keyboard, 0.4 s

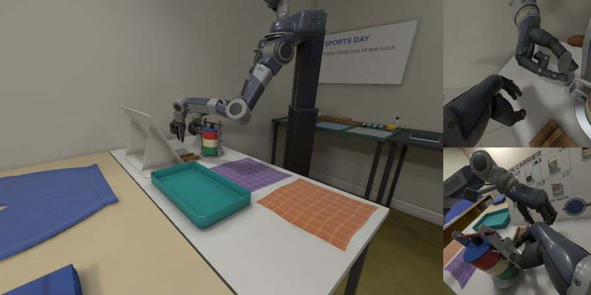R -117 292 1150, 60 46 -66, -75 2 -67, 2, tips 15 35 125, 16 58 126, 7 45 63, -10 43 56, -22 42 50. L -227 317 1107, 0 100 0, 42 0 -91, 29, tips 15 -25 124, 24 -69 125, 6 -69 125, -10 -40 66, -21 -39 60. Base. Camera 399, 0 32 95, 100 0 0

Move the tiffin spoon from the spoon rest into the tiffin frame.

R> f12 w1 x2 L> x1
